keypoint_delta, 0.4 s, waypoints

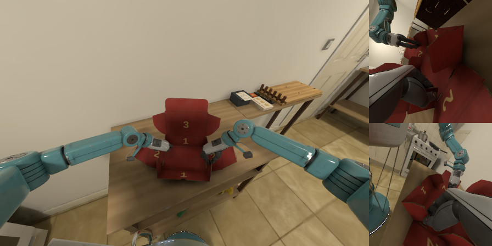R 115 518 286, -1 99 -13, -100 0 8, 0, tips 15 38 124, 20 50 125, 4 50 124. L -105 554 378, 4 90 43, -100 1 8, 0, tips 16 -43 122, 19 -55 125, 4 -55 124. Base. Camera 583, 0 69 72, 100 0 0

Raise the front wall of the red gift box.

R503523527501500497501500497t504529485i499479490m501493497 L500504502498501497498501497t507478490i501522489m501504499 B500500500
